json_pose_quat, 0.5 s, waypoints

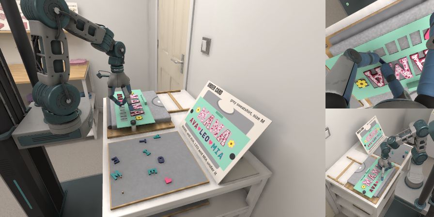R 330 35 106, 0 -1 -100, 93 36 0, 11, tips 0 -14 157, 112 0 148, 0 15 158, -112 0 148. Base. Camera 307 -775 507, 26 83 -49, 96 -28 2
{"arm": {"position": [0.330, 0.035, 0.106], "rotation": [0.005, 0.565, 0.825, -0.003], "gripper": 0.011, "thumb": [0.000, -0.014, 0.157], "index": [0.112, 0.000, 0.148], "middle": [0.000, 0.015, 0.158], "ring": [-0.112, 0.000, 0.148]}, "base": [0.000, 0.000, 0.000]}

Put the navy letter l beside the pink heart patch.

{"arm": {"position": [0.331, 0.126, 0.084], "rotation": [0.001, 0.700, 0.714, -0.001], "gripper": 0.000, "thumb": [0.000, -0.011, 0.156], "middle": [0.000, 0.011, 0.155]}}
